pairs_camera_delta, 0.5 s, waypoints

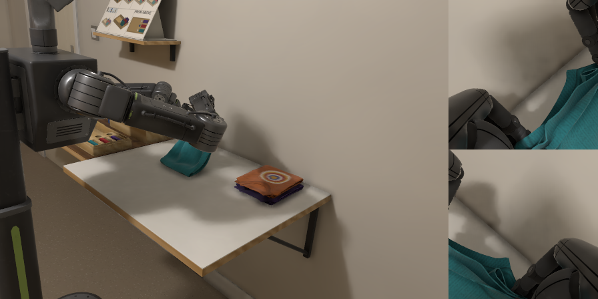R -54 -44 1450, -14 88 46, 62 -29 73, 0, tips 14 31 104, 18 43 106, 4 41 105, -10 39 103, -23 40 92. L -148 -69 1529, 6 96 29, -77 23 -60, 3, tips 14 -25 105, 18 -41 105, 3 -40 105, -11 -39 103, -23 -40 92. Base. Camera 1385, 7 -93 -35

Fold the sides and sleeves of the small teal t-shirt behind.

R: position x=+2 y=-48 z=-20 rotation rx=+6.8 ry=+2.2 rz=-5.8 thumb thumb_x=+6 thumb_y=+39 thumb_z=-25 index index_x=-3 index_y=-25 index_z=-14 middle middle_x=+1 middle_y=-11 middle_z=-7 ring ring_x=+0 ring_y=+0 ring_z=+0 little little_x=+0 little_y=+0 little_z=+0 | L: position x=+4 y=-47 z=-17 rotation rx=+6.5 ry=+2.6 rz=-5.7 grip=-2 thumb thumb_x=+5 thumb_y=-42 thumb_z=-25 index index_x=-4 index_y=+24 index_z=-15 middle middle_x=+2 middle_y=+12 middle_z=-7 ring ring_x=+0 ring_y=+1 ring_z=-1 little little_x=+0 little_y=+0 little_z=+0 | base forward=+0 left=+0 turn_left=+0.0
